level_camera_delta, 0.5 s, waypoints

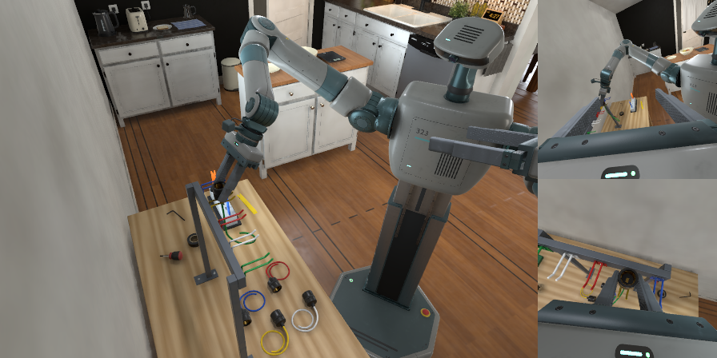R -152 630 714, -48 82 -31, -54 0 84, 39. L 343 352 541, -60 26 76, 80 20 57, 128. Camera 1948, -1 63 77, 100 2 0

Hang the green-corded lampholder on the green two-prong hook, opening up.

R500484500500500500490 L500500500500500500500
